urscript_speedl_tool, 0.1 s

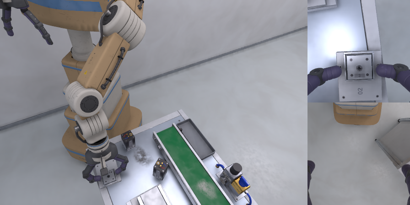R -390 345 571, 0 100 0, 96 0 -29, 126, tips 0 -74 146, 0 74 147. L -121 639 231, 9 97 -24, -93 0 -37, 45, tips 0 31 130, 0 -31 131. Camera 1461, 3 75 66, 100 -4 0

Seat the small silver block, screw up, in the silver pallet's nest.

speedl(in_tool([0.000, 0.000, 0.000, 0.00, 0.00, 0.00]), a=5) # right
rq_move(0) # right
set_thumb([0.000, 0.000, 0.000]) # right
set_index([0.000, 0.000, 0.000]) # right
speedl(in_tool([0.029, -0.001, -0.139, 0.00, 0.00, 0.00]), a=5) # left
rq_move(162) # left
set_thumb([0.000, 0.000, 0.000]) # left
set_index([0.000, 0.000, 0.000]) # left
